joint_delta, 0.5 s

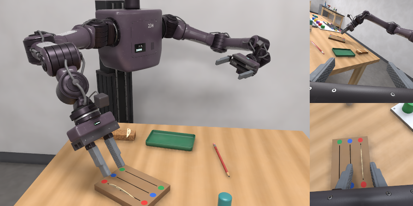R joints 80 73 -74 62 -61 6 -108, 617 -565 72, 57 8 -82, 14 -99 0, 35. L joints 61 49 -56 82 -57 59 -124, 530 87 176, -15 -99 -7, -95 12 29, 110. Torso joints 643. Camera 1073 -887 442, -66 66 -36, 71 70 0

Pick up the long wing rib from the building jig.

R449481490481563510501480 L501500499498499501499500
